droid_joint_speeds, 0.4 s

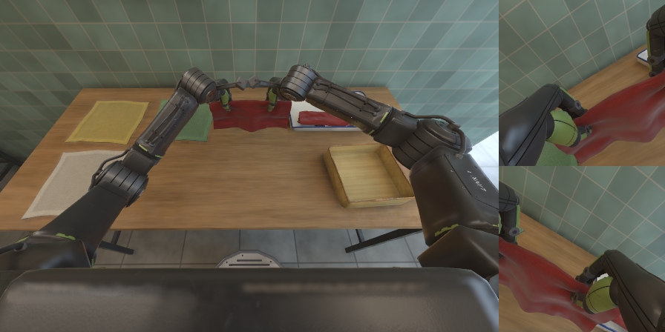R joints 72 28 -75 89 36 -66 67, 627 -75 157, 18 14 -97, 98 -1 18, 1, tips 16 32 125, 24 50 126, 7 46 125, -10 43 56, -22 41 51. L joints 50 17 -41 88 20 -75 44, 631 75 149, 18 -16 -97, -98 0 -18, 0, tips 16 -35 125, 25 -50 125, 6 -46 124, -10 -43 56, -22 -42 51. Torso joints 450. Base. Head 0 57. Camera 95 -1 585, 54 0 -84, 0 -100 0

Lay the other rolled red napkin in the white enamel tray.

[0.00, 0.00, 0.00, 0.00, 0.00, 0.00, 0.00, 1.00, 0.000, 0.000, 0.000, 0.000, 0.000, 0.000, 0.000, 0.000, 0.000, 0.000, 0.000, 0.000, 0.000, 0.000, 0.000, 0.00, 0.00, 0.00, 0.00, 0.00, 0.00, 0.00, 1.00, 0.000, 0.000, 0.000, 0.000, 0.000, 0.000, 0.000, 0.000, 0.000, 0.000, 0.000, 0.000, 0.000, 0.000, 0.000, 0.000, 0.004, -0.014, -0.002, 0.00, 0.00]
